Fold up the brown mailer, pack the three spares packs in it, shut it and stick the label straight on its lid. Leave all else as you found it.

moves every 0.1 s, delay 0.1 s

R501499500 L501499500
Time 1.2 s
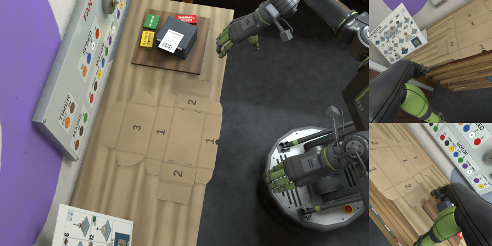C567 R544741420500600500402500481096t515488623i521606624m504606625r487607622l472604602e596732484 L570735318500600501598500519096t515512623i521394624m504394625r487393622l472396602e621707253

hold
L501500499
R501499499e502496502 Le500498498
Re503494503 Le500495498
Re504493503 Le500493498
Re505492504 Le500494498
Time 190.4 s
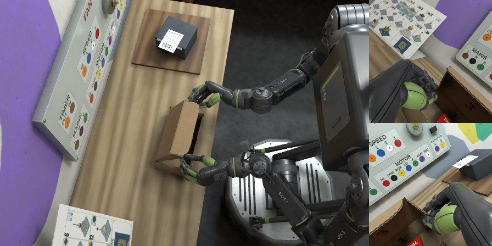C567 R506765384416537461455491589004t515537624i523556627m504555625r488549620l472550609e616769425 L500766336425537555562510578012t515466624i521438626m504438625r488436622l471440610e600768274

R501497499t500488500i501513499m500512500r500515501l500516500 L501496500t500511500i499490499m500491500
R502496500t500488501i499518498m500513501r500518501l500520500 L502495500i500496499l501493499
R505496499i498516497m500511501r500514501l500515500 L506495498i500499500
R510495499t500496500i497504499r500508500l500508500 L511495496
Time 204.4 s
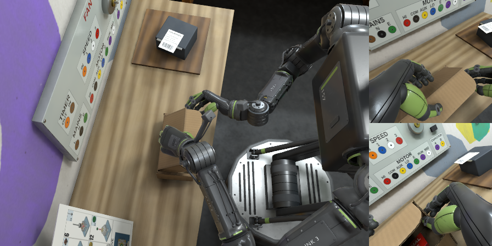C567 R503765377414537466461491591003t516536625i521554626m504555624r487552621l472551610e600768428 L497753352524590536591491460048t515485624i521422626m503422626r487422622l472420610e543719257

L501505501
hold
Lt500499500
L501500500
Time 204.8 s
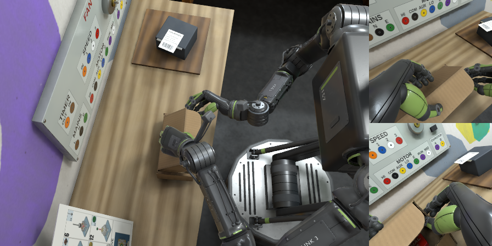C567 R503766377414537466461491591003t516536625i521553626m504555624r487552621l472551610e600768428 L497755352525590536591491460049t515485624i521422626m503422626r487422622l472420610e543719257

hold
Rt500504499i500495498
R501497501t500501500i500501500
R502496500t500498500i500502500m500502500r500502500l500502500
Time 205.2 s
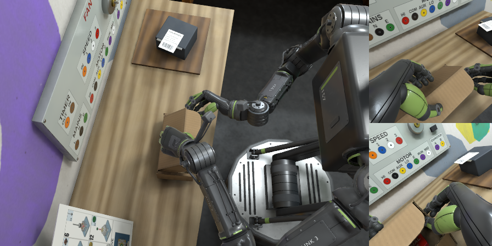C567 R503765377414537466460491591005t516535625i522554626m504555624r487552621l472551610e600768428 L497755352525590536591491460048t515485624i521422626m503422626r487422622l472420610e543719257

R502495500t500496500i500504500m500505500r500505500l500505500
R505496500t500490500i500513500m500511501r500513500l500515500
R509498501t500490500i499515499m500511501l500519500
R514499502i499511499m500508501r500510501l500514500e507498507
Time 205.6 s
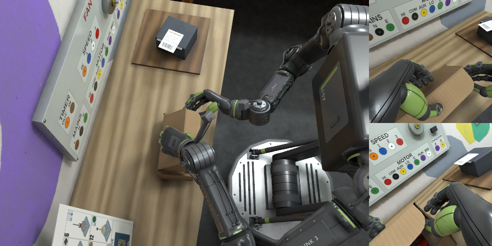C567 R505764377414537466460491591024t515526625i521566626m504565625r487563621l472565610e601769429 L497755352525590536591491460048t515485624i521422626m503422626r487422622l472420610e543719257

R517500503t500498499i500504499r500507501 Lt499499500
R516500511500498493500
R512498526499496481500i500499500m500501500
R505497532502491471500
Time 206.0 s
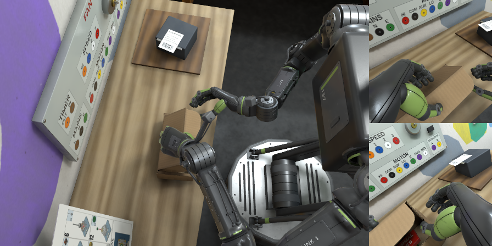C567 R512765383420548464457497590030t515524624i521570625m504569625r487570622l472571610e605767435 L497755352525590536591491460048t515484624i521422626m503422626r487422622l472420610e543719257

R498497526507484466500
R493497518513478465500
R490497513518473464500
R488498510521469467500 L501500500500499501500
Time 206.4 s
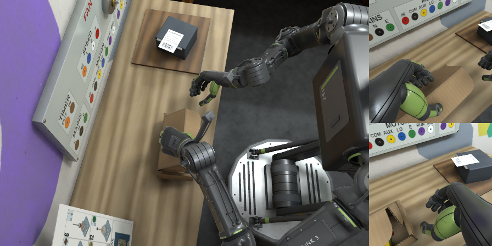C567 R511766392466585459434510575030t515524624i521569625m504569625r487570622l472572610e587759444 L497755352525590536591491460048t515485624i521422626m503422626r487422622l472420610e543719257

R488497506521466473500 L502500500499499502500
R488498504518465481500 L503500500496498502500
R487499502513465490500e475476512 L504499500494497503500
R483500500506465498500e487480515 L505499500492496505500
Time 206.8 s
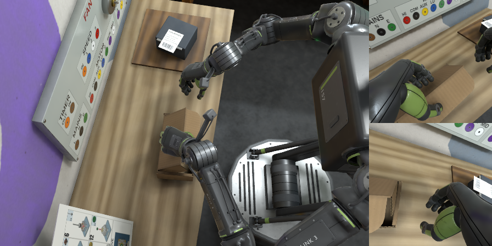C567 R506766394510597479409517538030t515524624i521569625m504569625r487570622l472572610e570748448 L497755352521593532592492463048t515484624i521422626m503422626r487422622l472420610e542719257

R474500498501463505500e494485514 L505500500491495506500
R466500496498461509500e497492507 L505501500490494505500
R459499494495458512500e494493503 L504501499489494505500
R457500492492457514500 L503500498489495505500
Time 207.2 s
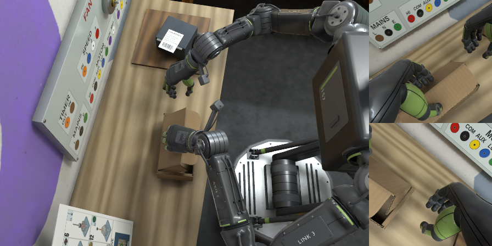C567 R492766393511598484402508481030t515524624i521569625m504569625r487570622l472572610e567743452 L499756351511598519596494472048t515484624i521422626m503422626r487422622l472420610e539717261

R461500491490459514500 L503500498491496504500
R469501486490460513500 L503500498493497504500
R479505477492460515500 L503500498495497503500
R486510466494459518500 L502500498496498502500
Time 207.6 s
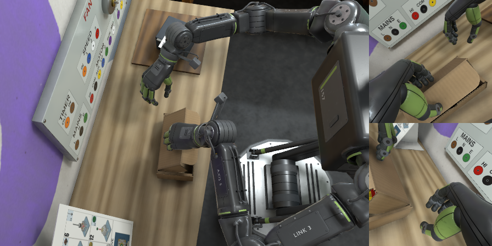C567 R478767387504597476432485429030t515524624i521569625m504569625r487570622l472572610e559739447 L499756350505600508597497478048t515484624i521422626m503422626r487422622l472420610e537716265

R491517453496458522500
R493520446496462522500 L501499499
R495517448497472516500
R498512455500482508500
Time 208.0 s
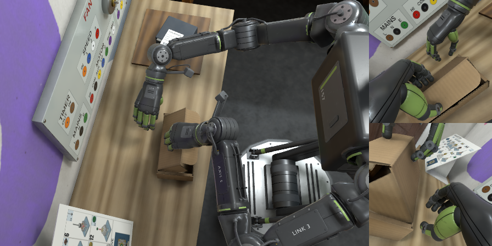C567 R474774366492595469483468407030t515524624i521569625m504569625r487570622l472572610e549740429 L499756350505600506598497478048t515484624i521421626m503422626r487422622l472420610e536716266

R501508462504490501500
R503505470506495498500 Lt499500500
R505502481505498499500
R507501491502499500500
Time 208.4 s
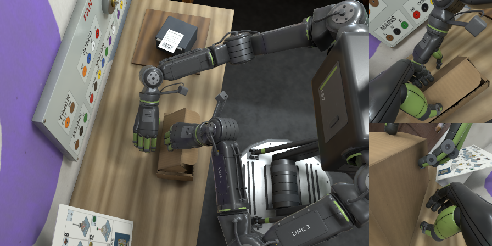C567 R474777353495596474493474404030t515524624i521569625m504569625r487570622l472572610e544737418 L499756350505600506598497478048t515484624i521421626m503422626r487422622l472420610e536716266

R508501497
R506500499500500500500
Lt499501500
hold
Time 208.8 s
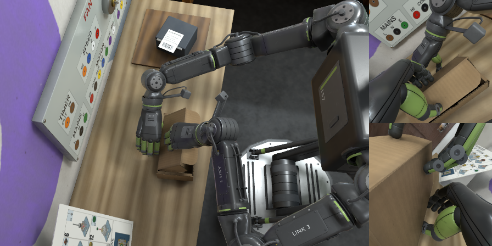C567 R476778352495597474494474404030t515524624i521569625m504569625r487570622l472572610e545738419 L499756350505600506598497478048t515485624i521421626m503422626r487422622l472420610e536716266

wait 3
L502500500
hold
R502499500
hold
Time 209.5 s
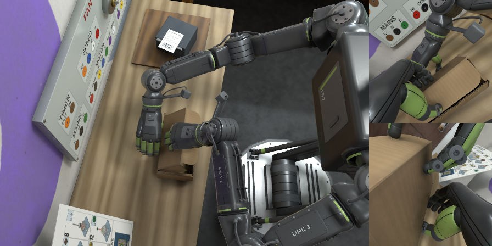C567 R477778352495597474494474404030t515524624i521569625m504569625r487570622l472572610e545738419 L500756350505600506598497478049t515485624i521421626m503422626r487422622l472420610e536716266

Lt500500499m501500499
Lt500501499i500499499m501498499r500498500l500498500
L499502500500500499500t500502500
L497504501t500498500m500502500r500502500l500502500
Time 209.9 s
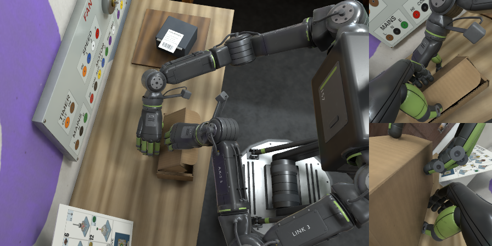C567 R477778352495597474494474404030t515524624i521569625m504569625r487570622l472572610e545738419 L499757350505600506598496478051t515486624i521420625m504420625r487420622l472418610e536716266

L497507501t500492500i500504500
L497509501500500502500m500502500r500506500l500505500
L500510500501500509500e504505496
L504510500502500518500
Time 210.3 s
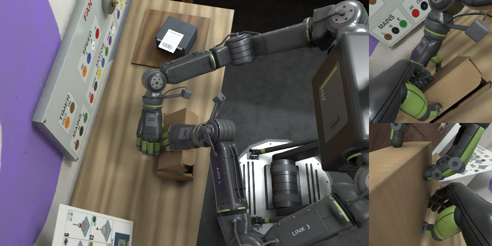C567 R477778352495597474494474404030t515524624i521569625m504569625r487570622l472572610e545738419 L498759350500600507598501478047t515484624i521423625m504422625r487426622l473423610e537717265

L506509499502500522500t501493499i500502500m500502500l500502500
L506507500502500522500i500502500m500501500
L504507500502499521500
L504508500502499520500t500497500i500503500
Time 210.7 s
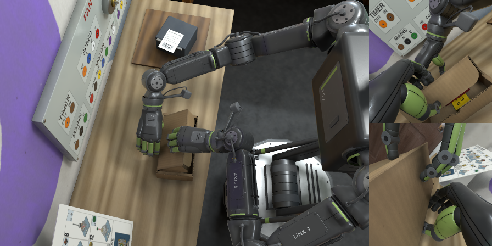C567 R477778352495597474494474404030t515524624i521569625m504569625r487570622l472572610e545738419 L499762350469595509592532479041t515480623i521424625m504424625r487426622l473425610e542725263

R501499501 L505508500501500518500i500502500e510516498
L506509500501500516500e509514499
Ri501501500 L505510500501500511500
L505510500501500506500
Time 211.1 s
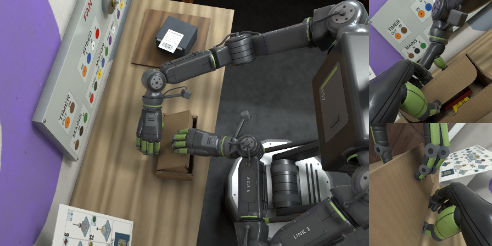C567 R477778352495597474494474404030t515524624i521569625m504569625r487570622l472572610e545738419 L500766350449586511583552480040t515479623i521425625m504424625r487426622l473425610e546731262

L503507500500500501500t500496500i500504500m500502500r500503500l500503500
L502506500500500496500
L501505500499500492500
L501504500499500488500
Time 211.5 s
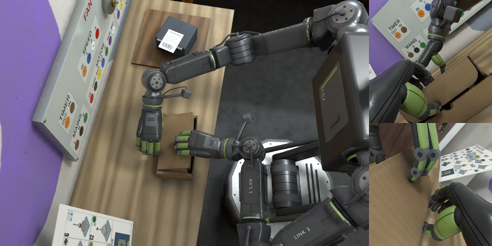C567 R477778352495597474494474404030t515524624i521570625m504569625r487570622l472572610e545738419 L501768350453587511585548480041t515481624i521425625m504425625r487429622l473427610e546732262

R501499500 L500504500498500486500t500498500i500501500r500500499
Ri500499500 L500504500498500486500t500500499i500498500m500499500r500498500l500499500
L502505501498500488500t500502500i500495500m500497500r500496500l500496500e492490503
L505505501497500490500t500504500i500494500m500495500r500495501l500494500e493493505
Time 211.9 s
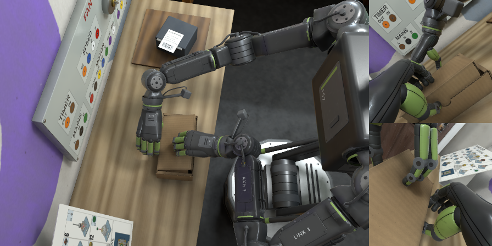C567 R477778352495597474494474404030t515524624i521569625m504569625r487570622l472572610e545738419 L502770350470595509593532479043t515481624i521424625m504423624r487427622l473426610e544728263

L507504502497500492500r500496500l500496500
L507503502497499494500
L505504502497499494500m500500501
L503506502497500494500
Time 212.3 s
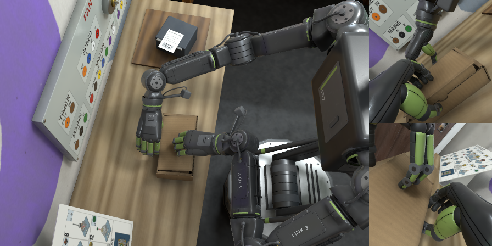C567 R477778352495597474494474404030t515524624i521569625m504569625r487570622l472572610e545738419 L504771350479598504595522479052t515485624i521419625m504418625r487423622l473422610e542727265

Ri500501500 L503508502498500495500m501502501
L502510501498500495500
L502510501498500496500i500501500m501503500
L503509501499500497500
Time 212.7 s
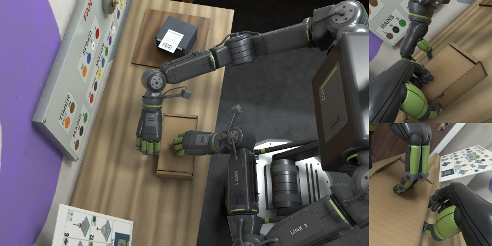C567 R477778352495597474494474404030t515524624i521569625m504569625r487570622l472572610e545738419 L504774350484599502596516479051t515485624i521420625m504418625r487423622l473422610e541728267

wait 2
Lm501503501
Li500501501
Lm501504501
hold
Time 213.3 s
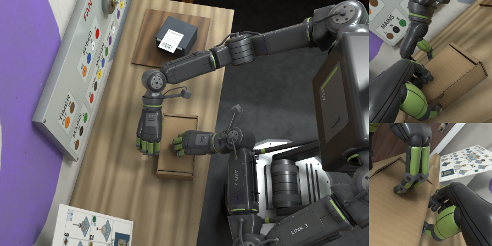C567 R477778352495597474494474404030t515524624i521569625m504569625r487570622l472572610e545738419 L504774350483598502596517479051t515485624i521420625m504419625r487423622l473422610e541728267

Li500501500
R497496501 L503502500
R493492501 L503493500498501496500t500496500i500504500m500505500r500504500l500502500
R494485505502502499500 L502484498499503497500t500495500i500505500r500505500l500503500
R498477510505505498500e494488512 L499476493500506499500i500505500m499505500r500505500e498481487
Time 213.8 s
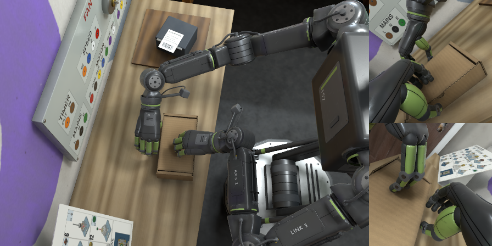C567 R474776352496597475493474404030t515524624i521570625m504569625r487570622l472572610e543736418 L504772350486599501597514478046t515483624i521423625m505423625r487425622l473423610e541726266

R501467520510509497500 L493476478500518500500t500496500i500505500m500505500r500505500l500503500e509471462
R502461529513514496500t500497500i500503500m500503500r500503500l501503500 L486478463501532501500t500497500i500505500m500505500r500505500l500503500e524461440
R505466532511515496500 L485482459502534501500t500496500i500505500m500505500r500505500l500504500
R509476530507514497500i500502500 L487486465502529501500t500496500i500505500m500505500r500505500l500504500
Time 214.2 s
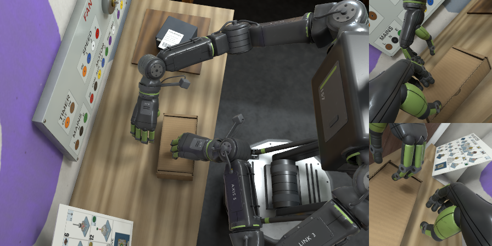C567 R474762363497599490477489403033t515523624i521571625m504571625r487571622l473573610e543730430 L500763339487599506584515448035t515479624i521429625m504429625r487432622l473427610e548712246

R511483530504513498500 L488490472502525500500t500496500i500505500m500505500r500505500l500504500e516466475
R513484534503514498500 L488491476502522500500t500496500i500505500m500505500r500505500l500505500
R519482544504517498500 L491492481502516500500t500496500i500505500m500505500r500505500l500505500
R523482546504518498500 L495495489501510500500t500496500i500505500m500505500r500505500l500506500
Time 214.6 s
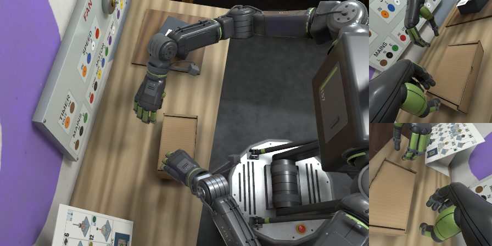C567 R480755377499600497457497410036t515522624i521572625m504572625r487573622l473574610e549729444 L494759327489599513561517423024t515474624i521436625m504435625r487438622l473433610e554700238

R517487531502513499500 L499497496t500496500i500505500m500505500r500505500l500506500
R508495514501506499500 Lt500496500i500506500m500505500r500505500l500506500
R502499503 Lt500496500i500506500m500505500r500506500l500506500
Lt500496500i500506500m500505500r500505500l500506500
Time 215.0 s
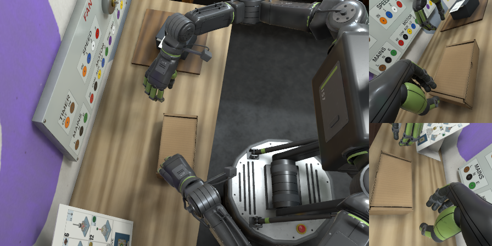C567 R485751388500600500443500418036t515522624i521572625m504572625r487573622l473574610e554728451 L494758325490599514557517419012t515469624i521442626m504442625r487445622l473441610e554700238

Lt500495500i500506500m500505500l500506499
L502499500t500495500m500505500
R502498502499502500500 L502499500500500501500t500495500m500504500
R503498507498507501500 Lt500495500
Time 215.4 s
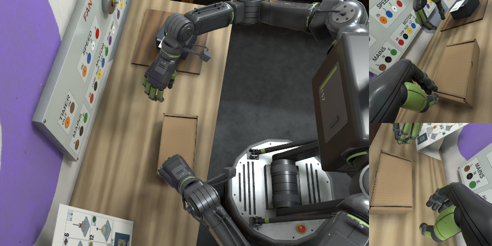C567 R485751388501600500443500418036t515522624i521572625m504572625r487573622l473574610e554728452 L493758325490599514557517419000t515463624i521449626m504448626r487449622l473447609e554700237

R504499514497515503500 Lt499495500
R507499523495525506500 Lt500498499i500502499
R510499530494533508500 Lt501489496i500507497m500503498
R512499535494538510500 Lt503477490i499514494m500506497
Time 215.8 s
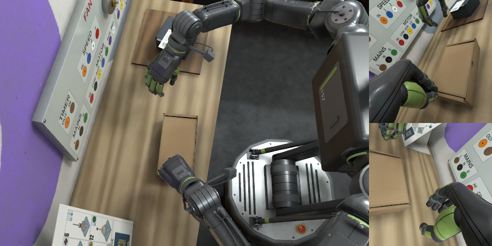C567 R487751395494600495423492437036t515522624i521572625m504572625r487573622l473574610e565732460 L493758325490598514557517420000t515460624i521449626m504450625r487449622l473447609e554700237

R512499538495539511500 Lm500506497
R512500540497538511500 Lt502488496i499508497m500503499
R513502543499537511500 Lt501499499i499503499m501500500
R514503550500537510500 Lt500501499i500502499m500499500
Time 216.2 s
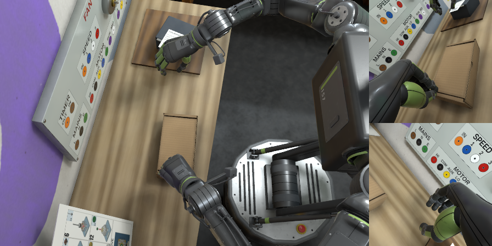C567 R491751412475597497404475489036t515522624i521572625m504572625r487573622l473574610e580736467 L494758325490598514557517420000t515456623i522449626m504451625r487449622l473447609e554700237

R514505553501535510500 Lt500500499
R512508542503528510500
R509514527505520512500
R506525512507513516500 Lm500501500
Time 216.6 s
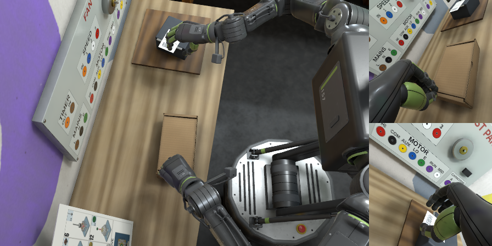C567 R496753431462592513414460530036t515522624i521572625m504572625r487573622l473574610e591740468 L494758325490598514557517419000t515459623i522449625m504450624r487449622l473447609e554700238

R504532502508508518500
R504529498507504515500
R503520498506502510500
R501510499503501505500 Li499502499
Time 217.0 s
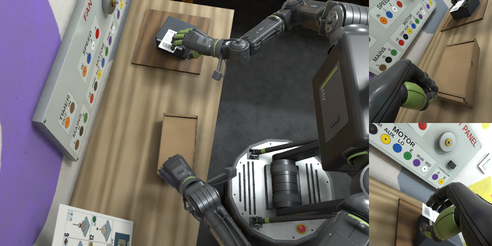C567 R497765433445579526429439534036t515522624i521572625m504572625r487573622l473574610e600749462 L494758325490598514557517420000t515459623i522449625m504451625r487449622l473447609e554700238

Li499503499
hold
Lt501497500
R499499502
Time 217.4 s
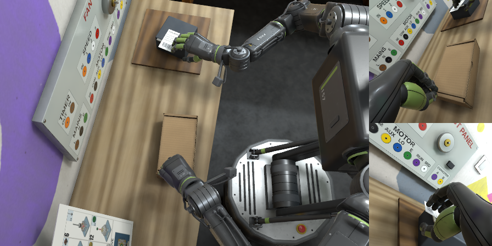C567 R496766433443577528430437533036t515522624i521572625m504572625r487573622l473574610e601750462 L493758325490598514557517420000t514459623i521449625m504451625r487449622l473447609e554700238

R492500506
R486501510500499500500r500496500l499496500
R483502511t500505500i500497500m500499500
R484501510t500501500i500499500
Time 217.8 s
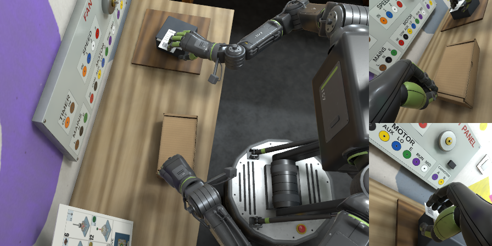C567 R491767437443577527430437533034t515523624i521572625m504572625r487570622l472571610e598749462 L493758325490598514557517419000t515459624i521449626m504451625r487449622l473447609e554700238

R488500507t500505500i500497500m500498500
R493499505t500499500i500499500m499500500
Rt500505499i500497499m500499499
Rt500499500i500499500m500500501
